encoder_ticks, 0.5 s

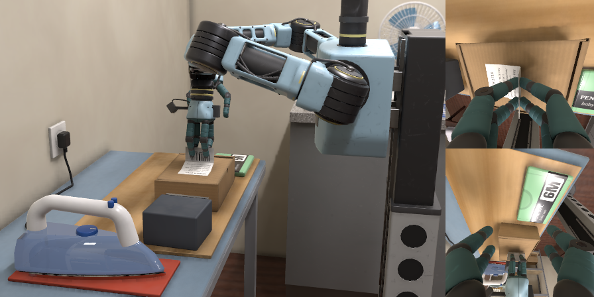R joints 114 67 -111 103 -59 80 22, 448 -241 172, -8 40 -91, -98 -19 0, 84, tips 18 -50 131, 19 50 131, -19 50 131, -19 -51 131. L joints 110 -1 -111 84 -69 85 -13, 422 -29 114, -1 22 -98, -1 -98 -22, 0, tips 19 4 129, 19 -5 130, -19 -5 130, -19 5 130. Torso joints 690. Base. Camera 55 1426 561, 20 -94 -28, -98 -21 0
3344,2805,791,3219,1382,2960,2294,84,18,-50,131,19,50,131,-19,50,131,-19,-51,131,3296,2036,787,2998,1258,3014,1905,0,19,4,129,19,-5,130,-19,-5,130,-19,5,130,690,0,0,2048

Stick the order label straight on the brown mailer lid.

3344,2805,791,3219,1383,2959,2293,84,18,-50,131,19,50,131,-19,51,131,-19,-51,131,3290,2019,780,2982,1254,3020,1906,0,19,-22,110,19,34,94,-19,34,93,-19,-35,92,690,0,0,2048
